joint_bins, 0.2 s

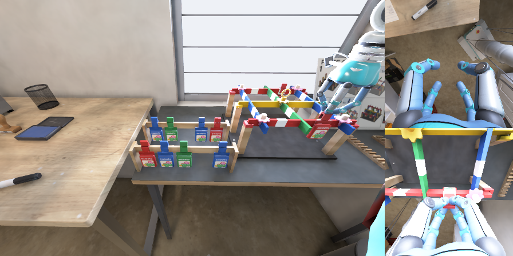R joints 65 115 -107 118 -85 46 -3, 233 -558 942, -1 3 -100, -98 -22 0, 6, tips 0 -9 123, 9 0 123, 0 11 122, -10 0 123. L joints 84 78 -78 126 -81 82 -22, 366 283 1082, 0 0 -100, 6 -100 0, 48, tips 0 31 123, 31 0 123, 0 -31 123, -31 0 123. Torso joints 533. Base. Head -32 38. Camera 149 -46 1140, 67 -42 -62, -53 -85 0

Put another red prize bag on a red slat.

127 125 127 126 128 125 128 0 128 128 128 128 128 128 128 128 128 128 128 128 128 128 128 128 128 128 128 97 128 128 128 128 128 128 128 128 128 128 128 128 128 128 128 128 128 128
